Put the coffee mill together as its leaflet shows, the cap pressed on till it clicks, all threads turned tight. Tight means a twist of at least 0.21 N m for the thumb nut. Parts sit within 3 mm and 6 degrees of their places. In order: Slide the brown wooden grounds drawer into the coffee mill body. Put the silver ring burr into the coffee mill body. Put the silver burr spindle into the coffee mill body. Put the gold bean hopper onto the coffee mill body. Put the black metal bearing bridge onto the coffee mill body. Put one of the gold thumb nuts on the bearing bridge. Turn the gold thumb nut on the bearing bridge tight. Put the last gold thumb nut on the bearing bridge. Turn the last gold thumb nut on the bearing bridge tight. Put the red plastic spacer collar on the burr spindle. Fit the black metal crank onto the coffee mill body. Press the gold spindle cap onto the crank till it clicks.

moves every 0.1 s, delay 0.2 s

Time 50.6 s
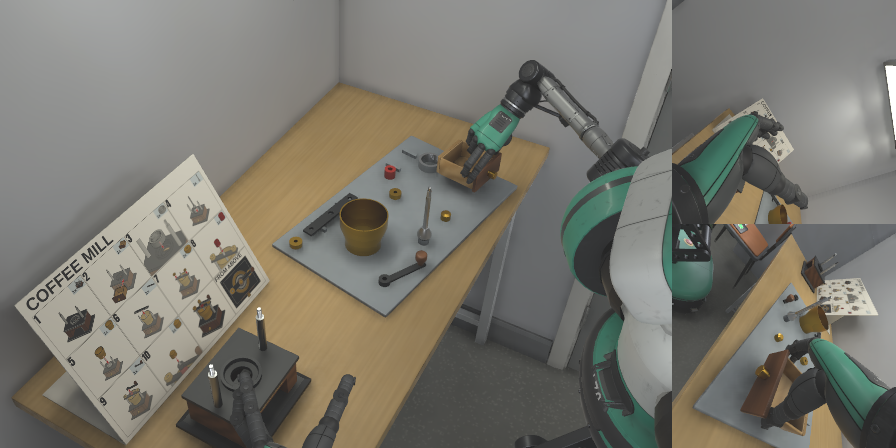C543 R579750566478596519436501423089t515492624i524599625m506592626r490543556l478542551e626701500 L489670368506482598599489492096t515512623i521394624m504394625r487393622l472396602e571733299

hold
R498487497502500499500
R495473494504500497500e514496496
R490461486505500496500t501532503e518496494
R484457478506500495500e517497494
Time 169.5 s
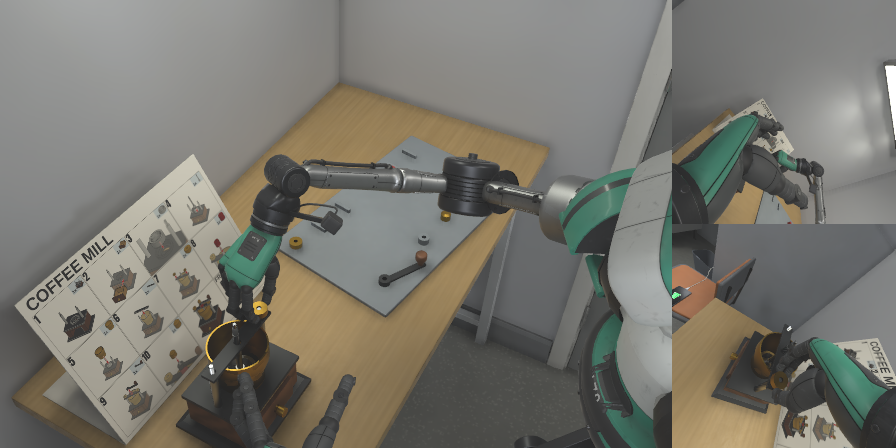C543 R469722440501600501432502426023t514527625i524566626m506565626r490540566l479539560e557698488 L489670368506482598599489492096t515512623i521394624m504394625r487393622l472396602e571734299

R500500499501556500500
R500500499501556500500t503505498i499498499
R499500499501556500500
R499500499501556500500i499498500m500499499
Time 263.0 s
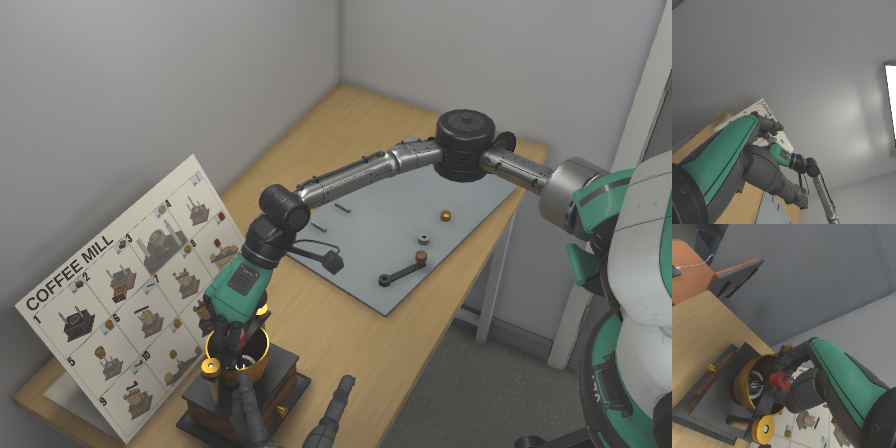C543 R462722426480597509452499412020t516529624i525563626m506563626r490543556l478542551e552678489 L489670368506482598599489492096t515512623i521394624m504394625r487393622l472396602e571734299

Rt500495500i500507500m500507500r500499501l500499501
Rt500495500i499507500m500507500r500499502l500500503
Rr500498506l500499504
Rr500499504l501498506
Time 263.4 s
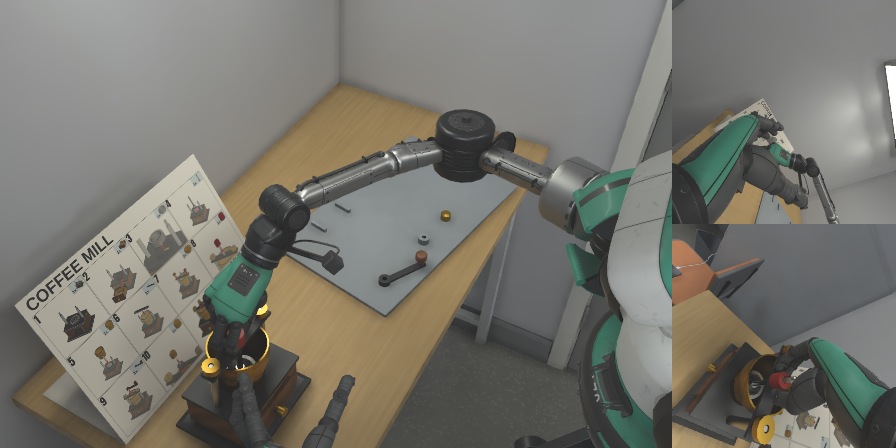C543 R462722426480597510452499412029t516524624i525569626m506568625r490542556l478542551e552678489 L489670368506482598599489492096t515512623i521394624m504394625r487393622l472396602e571734299

Rt499499500r500497504
Rr500498503l500499502
R501498500t499498500i500501500m500502500r500499503l500500502
R502490499t500498500r500500502
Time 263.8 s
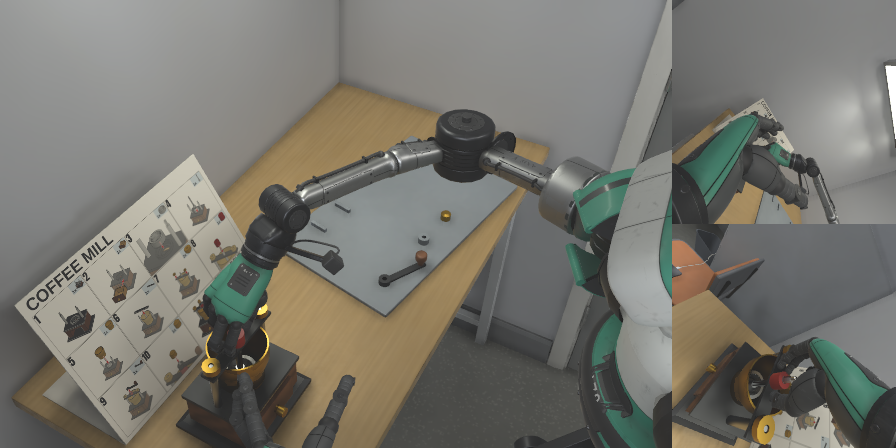C543 R462722426480597509452499412035t515522624i524572626m506572626r490540562l479540557e552678489 L489670368506482598599489492096t515512623i521394624m504394625r487393622l472396602e571734299

R505480499i500501500r500500502
R511469502496502504500r500501502e512489512
R519463507493505507500l501499501
R529467518492507508500
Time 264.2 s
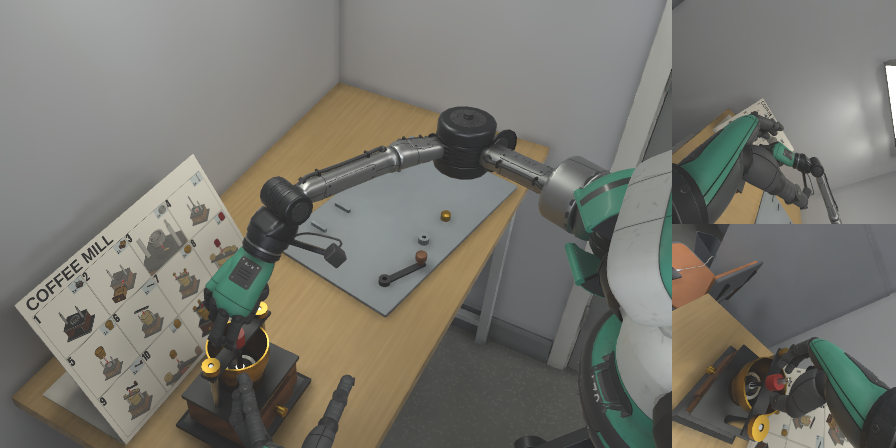C543 R463717425479597509452498412039t515520624i524573626m506574626r490539565l478540559e552676489 L488670368506482598599489492096t515512623i521394624m504394625r487393622l472396602e571734299

R537477528493507507500
R540489535495508505500
R540498537498508502500
R539505537499509500500
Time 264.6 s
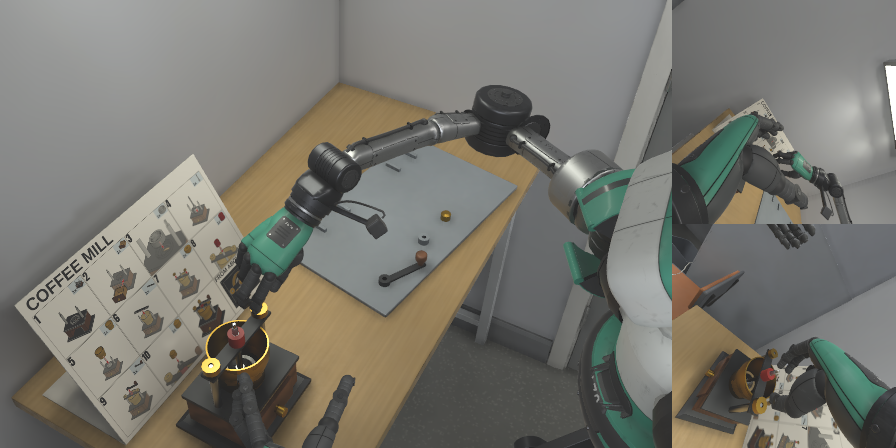C543 R476705434469595502444483419039t515520624i524573626m506574626r490540566l479539560e567674500 L489670368506482598599489492096t515512623i521394624m504394625r487393622l472396602e571734299

R538509538500509499500
R538511538500509499500
R537513538500509499500
R537515538501509498500
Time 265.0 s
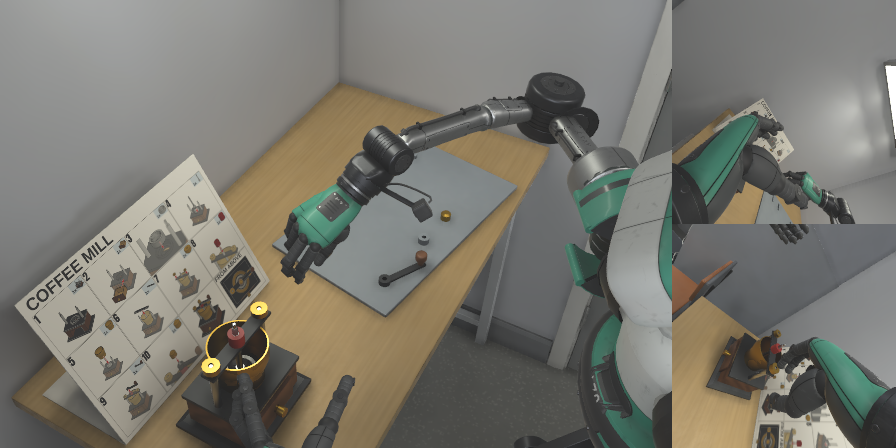C543 R491707449468595505435481427039t515520624i524573626m506574626r490540566l479539560e590673509 L488670368506482598599489492096t515512623i521394624m504394625r487393622l472396602e571734299

R536516538501509498500
R535517538501509498500e551496492
R535518538502509498500e549497489
R534519537502509498500
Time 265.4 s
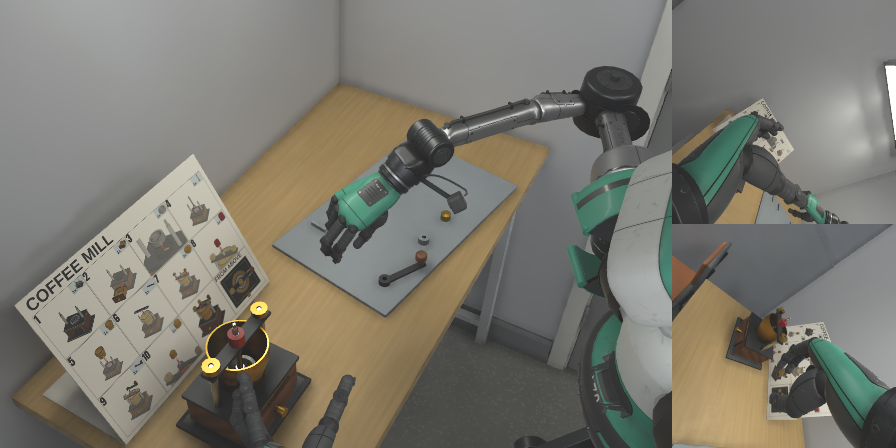C543 R507713465470595509425482436039t515520624i524573626m506574626r490540566l479539560e613670509 L489670368506482598599489492096t515512623i521394624m504394625r487393622l472396602e571734299

R534520537501509498500
R534522536501509497500
R533522536500509496500
R532524536499509495500e526498484
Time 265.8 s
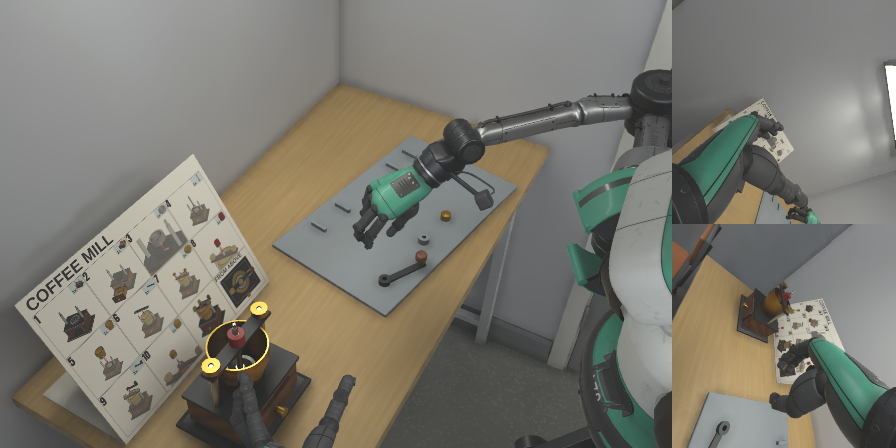C543 R521721481473595514417485446039t515520624i524573626m506574626r490540566l479539560e633668504 L489670368506482598599489492096t515512623i521394624m504394625r487393622l472396602e571733299

R531525536498509494500e522501486
R529528534495509492500
R526529532492509490500
R520529526491507489500
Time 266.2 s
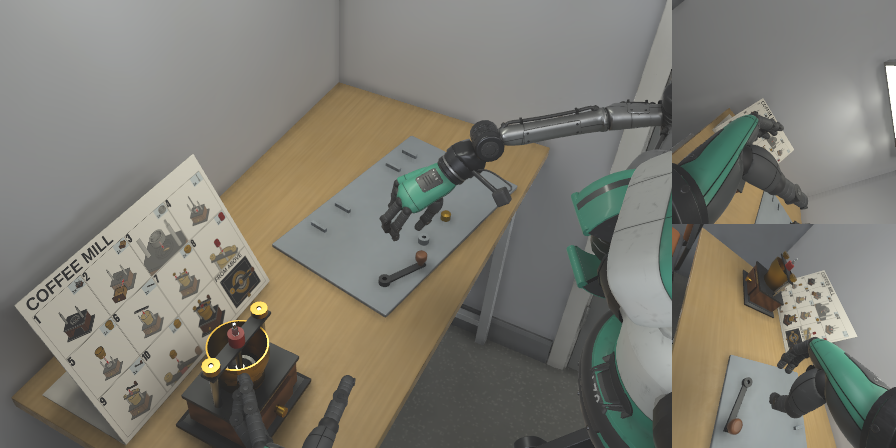C543 R534732496482597515410490458039t515520624i524573626m506574626r490540566l479539560e644667497 L489670368506482598599489492096t515512623i521394624m504394625r487393622l472396602e571734299

R513526518491506489500
R506522510493504492500
R502518504495502495500
R501510501
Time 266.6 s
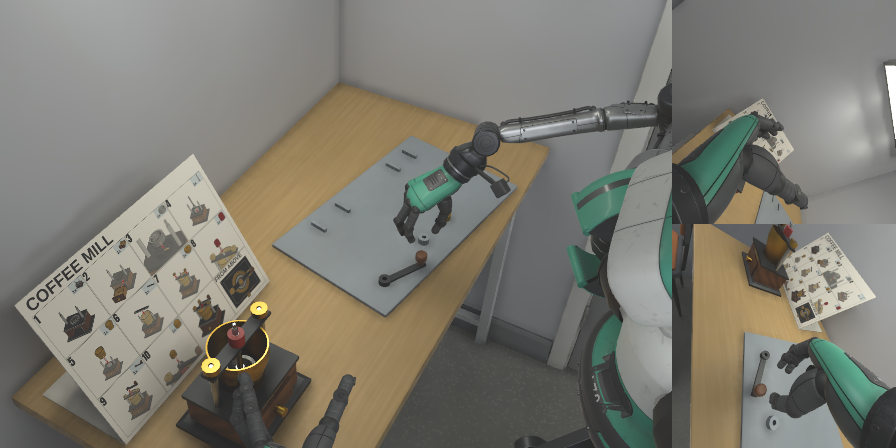C543 R542743505498600503405499468039t515520624i524573626m506574626r490540566l479539560e644668497 L489670368506482598599489492096t515512623i521394624m504394625r487393622l472396602e571734299

hold
hold
hold
R500509500500498501500
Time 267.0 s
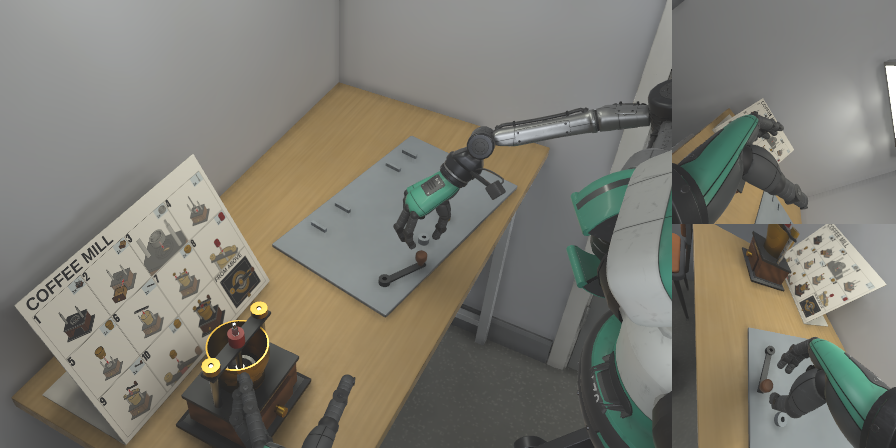C543 R543747505501600500405501468039t515520624i524573626m506574626r490540566l479539560e641669499 L489670368506482598599489492096t515512623i521394624m504394625r487393622l472396602e571734299

R500518501500496501500
R500525501500496501500
R501526500500497500500
R501522500
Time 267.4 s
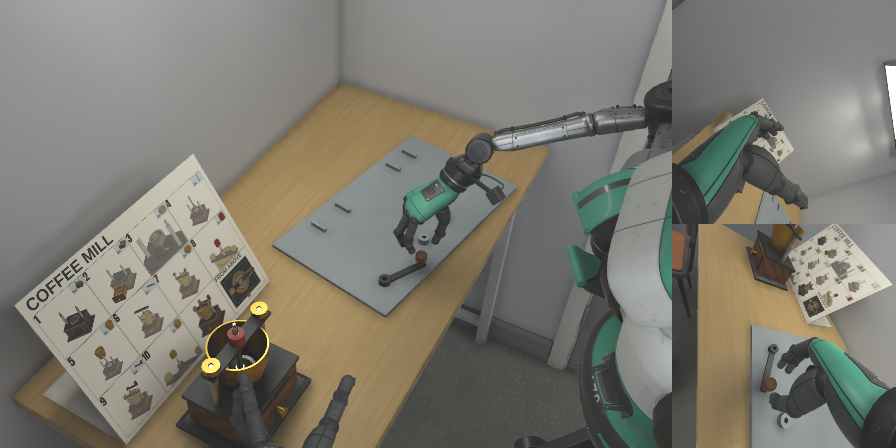C543 R543752505500600500406500465039t515520624i524573626m506574626r490540566l479539560e640670500 L489670368506482598599489492096t515512623i521394624m504394625r487393622l472396602e571734299

R500516500
R500508500
hold
hold
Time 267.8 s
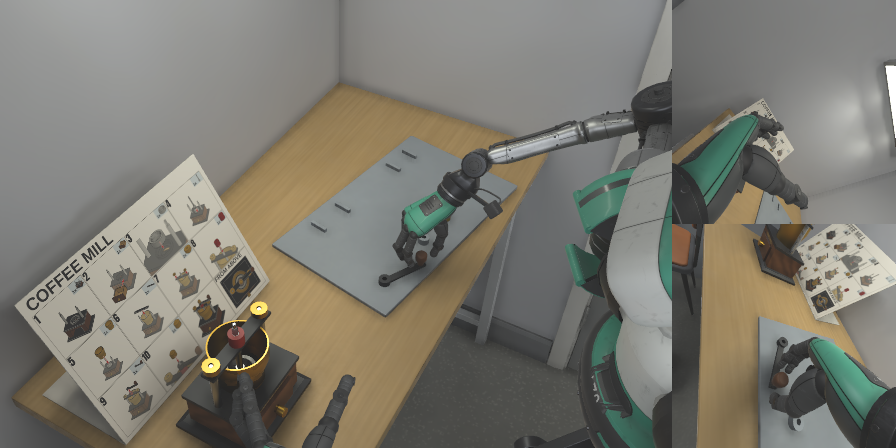C543 R543760505500600500407500463039t515520624i524573626m506574626r490540566l479539560e637672502 L489670368506482598599489492096t515512623i521394624m504394625r487393622l472396602e571734299

R500500500t500503500i500496500m500497500
R500500500t500509500i500490500m500491500
Rt500512500i500486500m500488500
Rt500512500i500493500m500488500
Rt500504500i500494500m500494500
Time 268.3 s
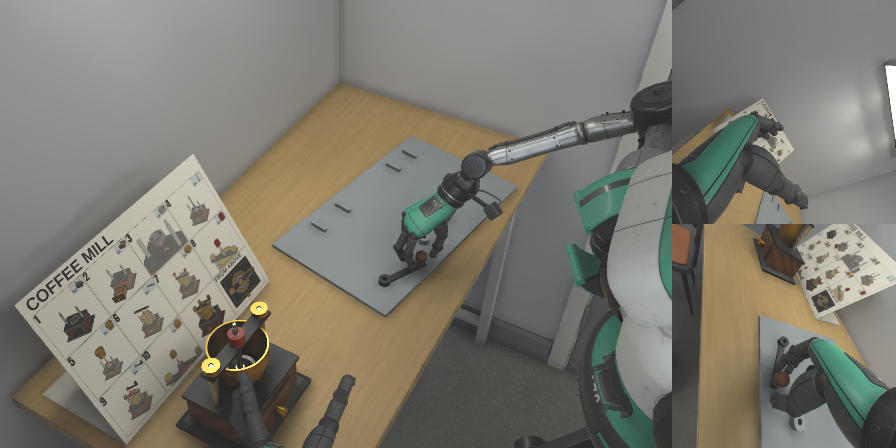C543 R543761505500600500407500463032t515523624i524569626m506570626r490540566l479539560e636672502 L489670368506482598599489492096t515512623i521394624m504394625r487393622l472396602e571734299

Rt500503499i499495499m500499499
Rt501510496i499491497m500496497r500500498l500500498
Rt502514495i498491496m500495496r500500497
R500499500m500495498l501500497
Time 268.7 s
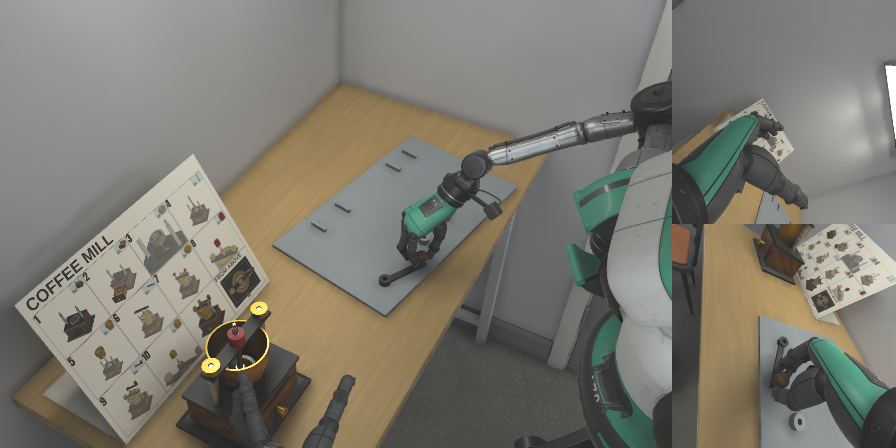C543 R543761505500600500407500463018t515529625i524562627m506562626r490540566l479539560e636672502 L489670368506482598599489492096t515512623i521394624m504394625r487393622l472396602e571734299

R500496500t502515496i498491497m500494498r500500497
R500493500t502515496i498490497r500500497l501501497
R500489500m500493498r500500497
R500485499r500500497l500500498
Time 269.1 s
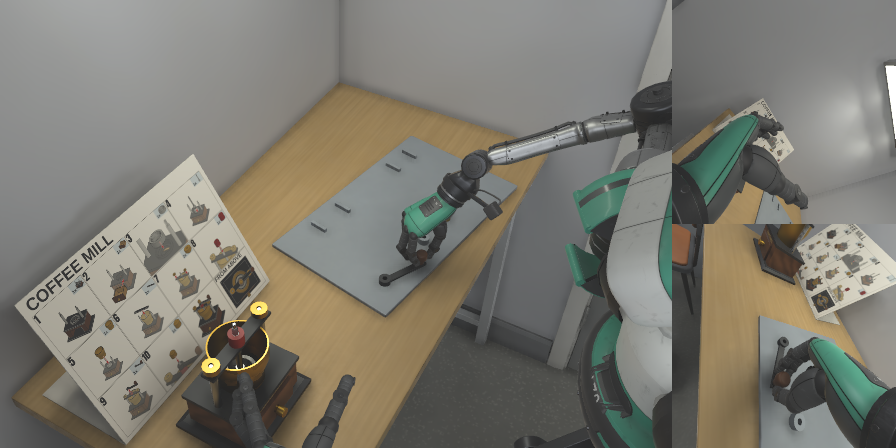C543 R543760506500600500407500463016t515530624i524561625m506561625r490540563l479539557e636672502 L489670368506482598599489492096t515512623i521394624m504394625r487393622l472396602e571734299

R500484499r500500497l500500498
R500485500t502516495i499489497l500500498
R500490500t502518494m500493496r499501498l500501498
Rt502520494i498488496m500492496
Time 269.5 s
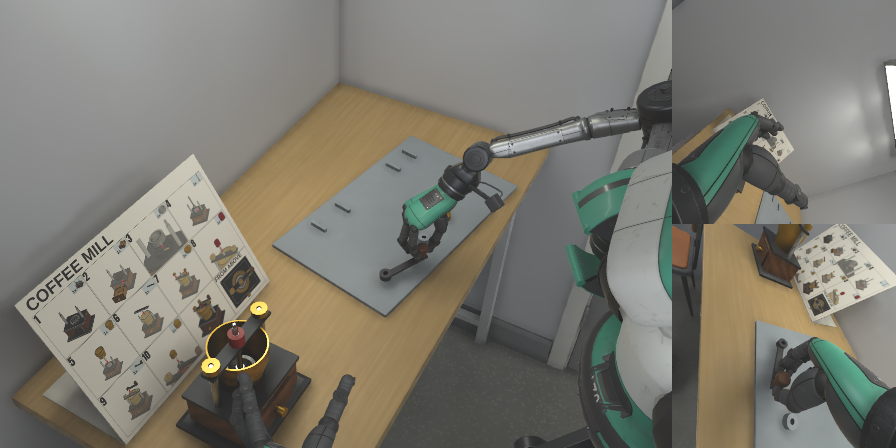C543 R543755505500600500407500463015t515531624i524561626m506560625r491540559l479539554e638671501 L489670368506482598599489492096t515512623i521394624m504394625r487393622l472396602e571734299

Rl500501499
Rr500501499l500501499
R500498500501499501500
R499490498503499503500e507501496
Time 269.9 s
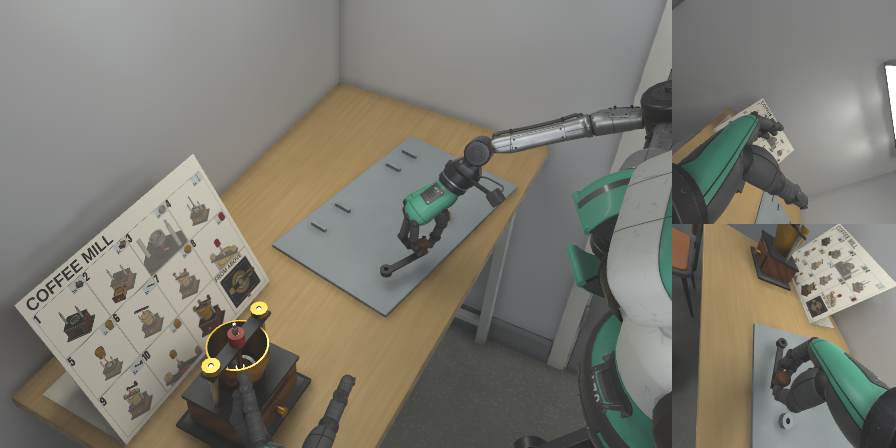C543 R543753505500600500407500463014t515531624i525560626m506560625r490541557l479541552e639670500 L489670368506482598599489492096t515512623i521394624m504394625r487393622l472396602e571734299

R497481495506498506500r500501499l500501499e514500492
R492472489509496509500
R485468483511495511500
R476465476510494511500
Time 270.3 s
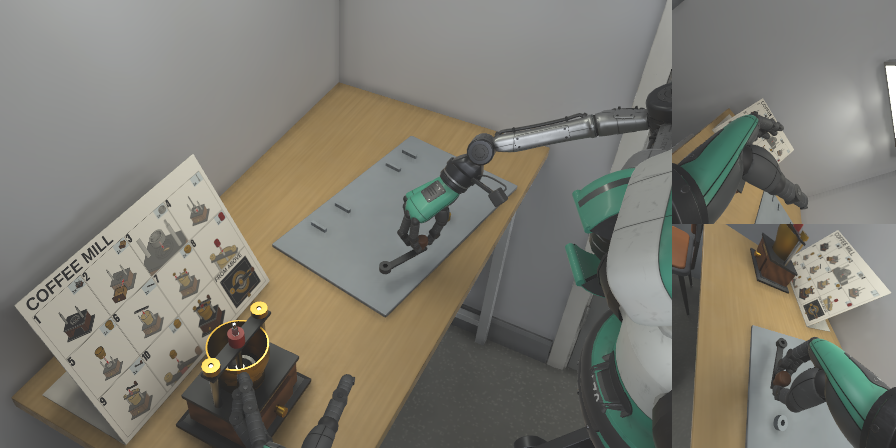C543 R542749505496600505408498462014t515532624i525560626m506560625r490541557l478541551e642671499 L488670368506482598599489492096t515512623i521394624m504394625r487393622l472396602e571734299

R470465473507493510500
R467466470503492507500
R466468470501493505500
R465470469500493504500
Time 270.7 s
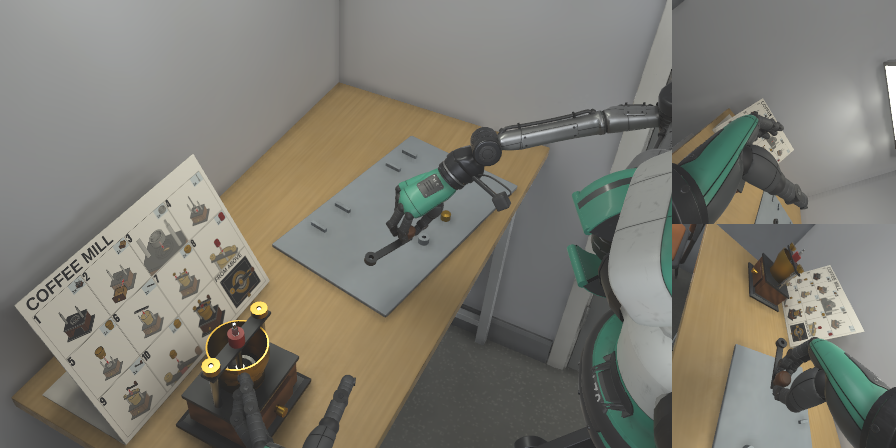C543 R533735496480596517412490453014t515532624i525560626m506560625r490542556l478542551e643668498 L489670368506482598599489492096t515512623i521394624m504394625r487393622l472396602e571734299

R464470469499493503500e468507516
R463471468498492502500
R463472468498492502500t504519494r500501500
R463474468498493502500
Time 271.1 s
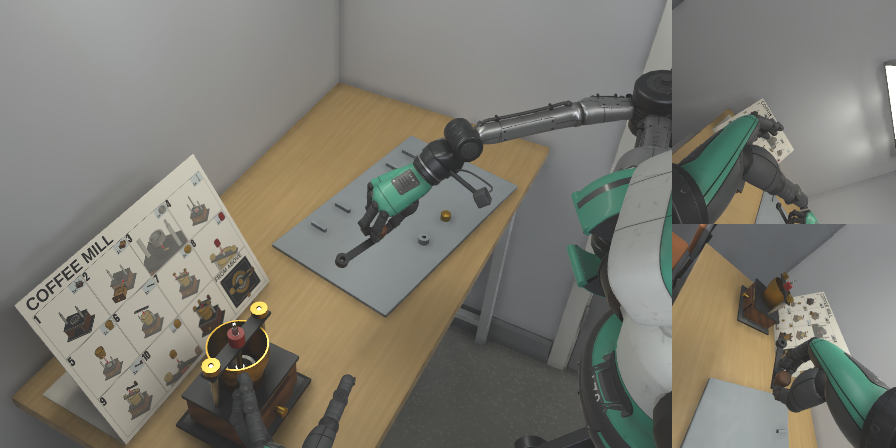C543 R518722484473595515418486444014t515532624i525560626m506560625r490542556l478542551e632669504 L489670368506482598599489492096t515512623i521394624m504394625r487393622l472396602e571734299

R463474468498493502500
R462475467498493501500
R461476467498493500500
R460478467498493498500
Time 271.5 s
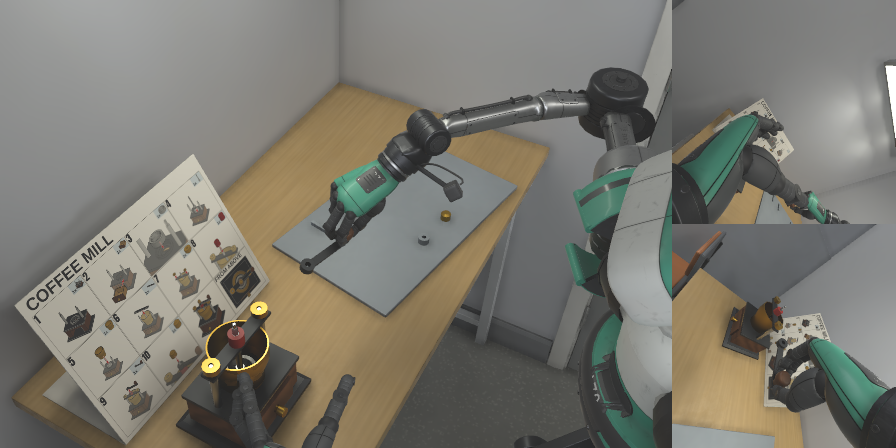C543 R502711470470595510425483436014t516531624i525560626m506560625r490543556l478542551e613671509 L489670368505482598599489492096t515512623i521394624m504394625r487393622l472396602e571734299

R460480467497492496500
R460485467495493492500
R461490469494493488500e438498481
R468500475494494486500
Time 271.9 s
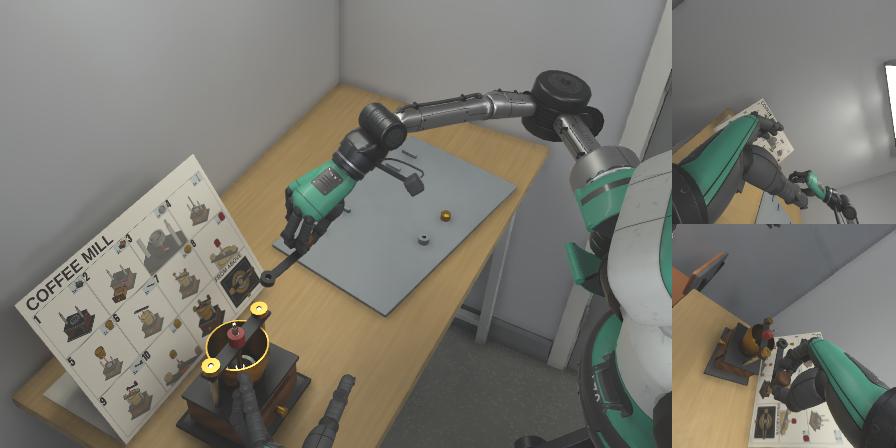C543 R486702456473596503432483429014t516532624i525560626m506560625r490543556l478542551e589672509 L489670368505482598599489492096t515512623i521394624m504394625r487393622l472396602e571734299

R478508483495496487500
R489515492497498490500
R496515498498499495500
R500510500499499498500
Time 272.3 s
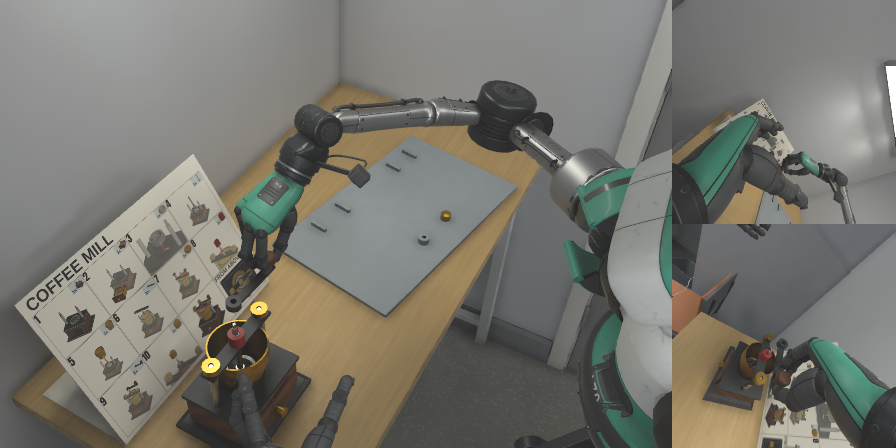C543 R473702445492600494435490424014t516532624i525560626m506560625r490543556l478542551e567672500 L488670368505482598599489492096t515512623i521394624m504394625r487393622l472396602e571733299

hold
hold
hold
R501500501500500501500
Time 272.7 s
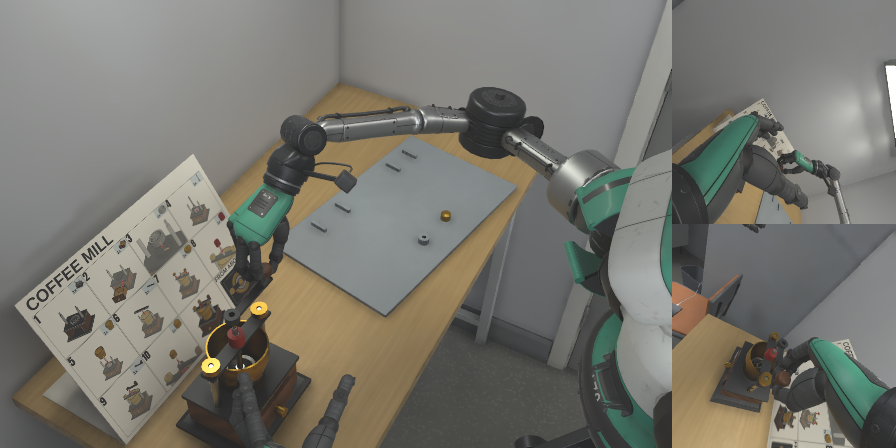C543 R473707445497600492436492424014t516532624i525560626m506560625r490543556l478542551e564673499 L489670368506482598599489492096t515512623i521394624m504394625r487393622l472396602e571733299

R502502502499498502500
R502504503498497502500
R501504502i497488496m499493498
R500505501499500501500
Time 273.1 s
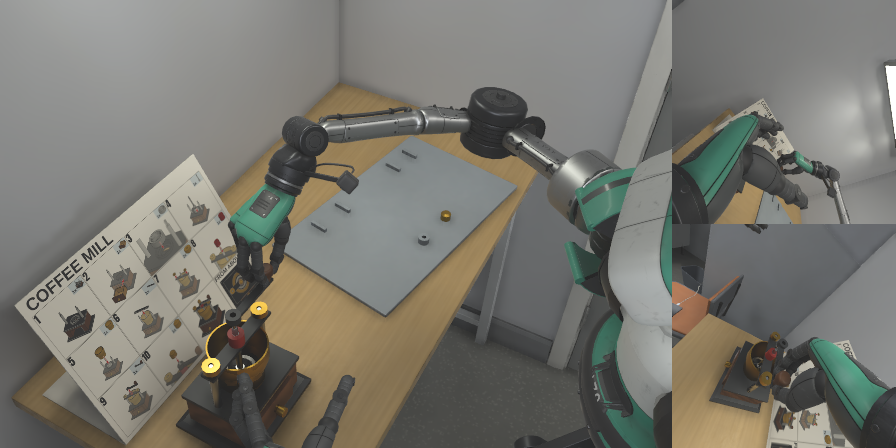C543 R473707445496600492438491422014t516532624i525560626m506560625r490543556l478542551e565674499 L488670368506482598599489492096t515512623i521394624m504394625r487393622l472396602e571733299

R500505500499500501500
R501505500
R501504500498500501500
R501505501t501518494
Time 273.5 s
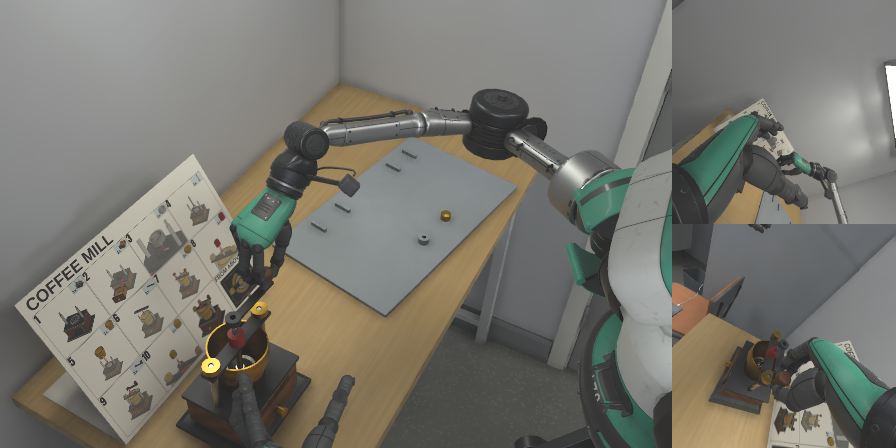C543 R473710445495599490438489422013t516532624i524560626m505560625r490543556l478542551e566675500 L488670368506482598599489492096t515512623i521394624m504394625r487393622l472396602e571733299

R501505502498500501500
R501504502
R501504502
R501504501499500500500
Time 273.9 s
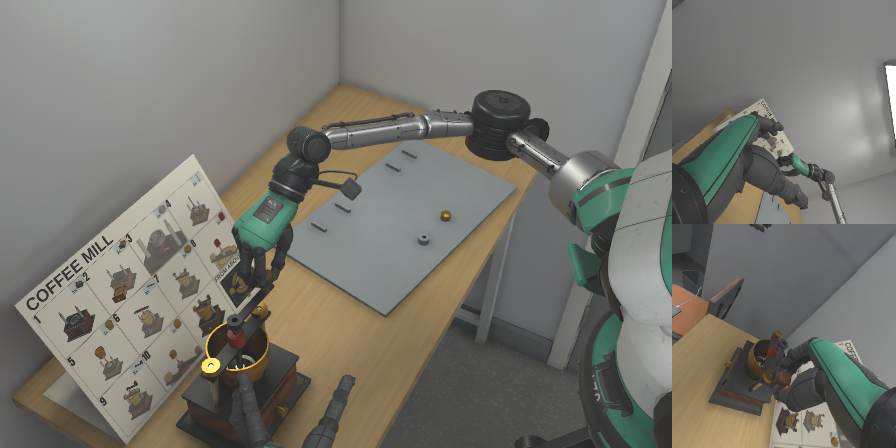C543 R473712446494599487438486422013t515532624i524560626m505560625r490543556l478542551e567676500 L488670368506482598599489492096t515512623i521394624m504394625r487393622l472396602e571733299

R501503501
R500501500
R500500499
R500500498501500500500
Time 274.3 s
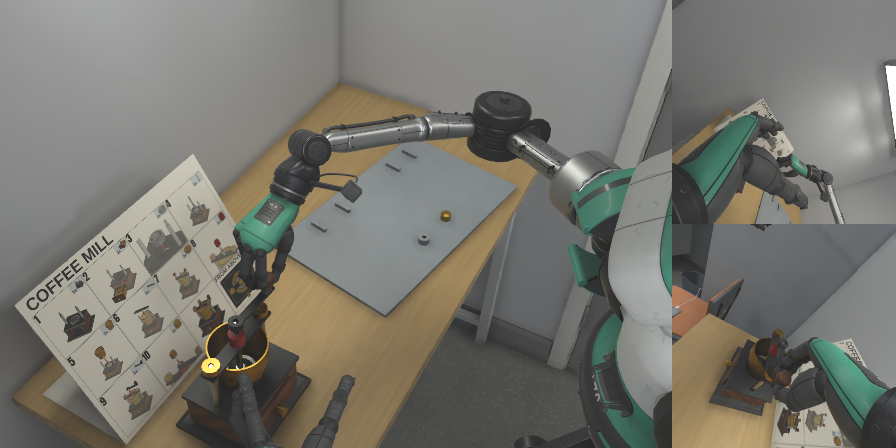C543 R473713446494599486438485423013t515532624i524560626m505560625r490543556l478542551e568676501 L488670368506482598599489492096t515512623i521394624m504394625r487393622l472396602e571733299

R499500498
R499499497
R499499498
R499499498501500499500
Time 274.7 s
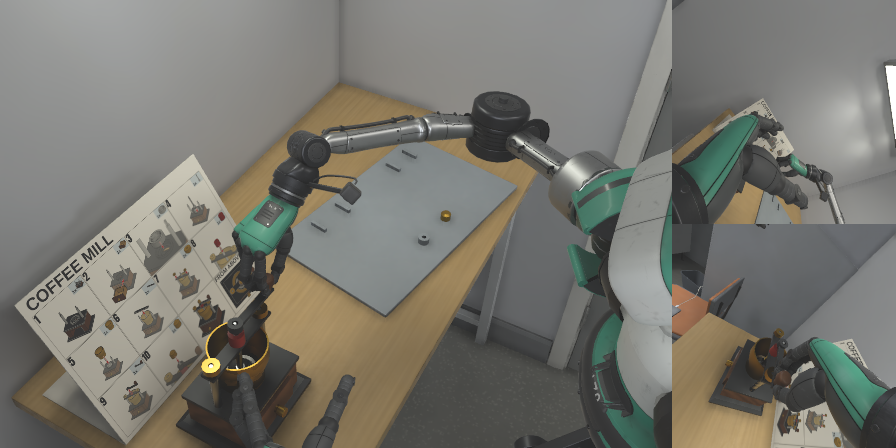C543 R473714445494599487438486422013t515532624i524560626m505560625r490543556l478542551e567677500 L489670368506482598599489492096t515512623i521394624m504394625r487393622l472396602e571733299

R500498499503500498500
R500499499504500498500
R500500500503500499500
R500502501502500499500
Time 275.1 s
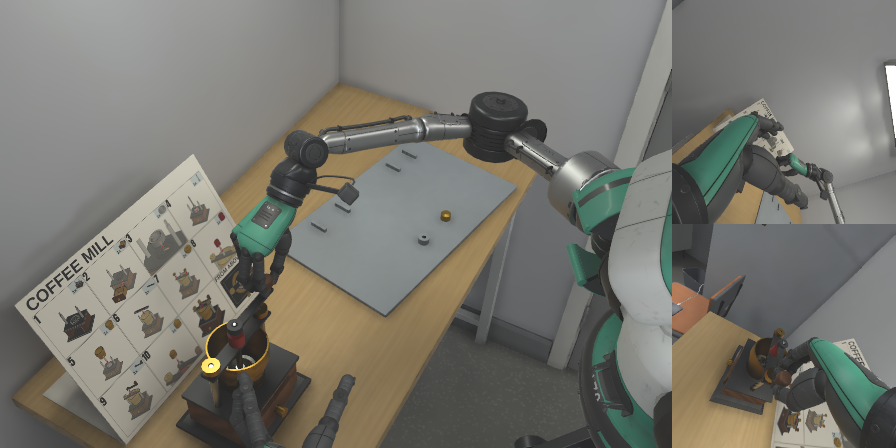C543 R473713445496599490438489422013t515532624i524560626m505560625r490543556l478542551e566676500 L489670368506482598599489492096t515512623i521394624m504394625r487393622l472396602e571733299

R501504501
R501504500
hold
hold
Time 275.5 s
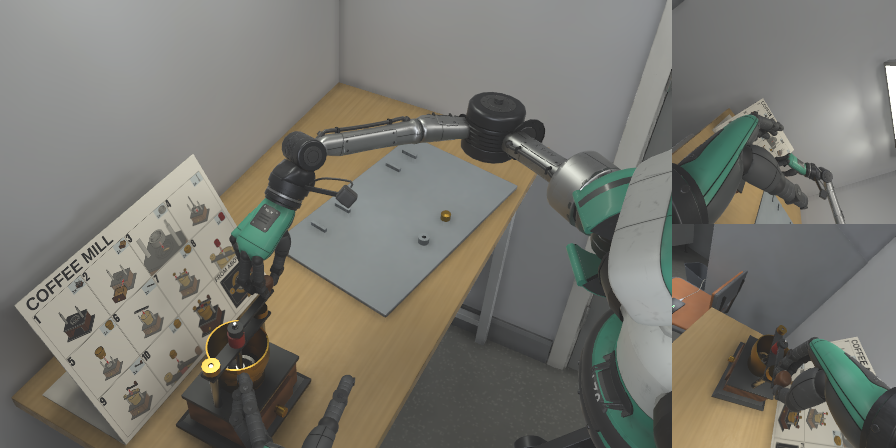C543 R473715445497600493438492422013t515532624i524560626m505560625r490543556l478542551e565676499 L488670368506482598599489492096t515512623i521394624m504394625r487393622l472396602e571733299

hold
Rt501509497i499494498m500497498
Rt499500500i500499500m500499500
Rt500499500i500501500m500501500
Rt500499500i500502500m500502500
Rt500499500i500502500m500502500
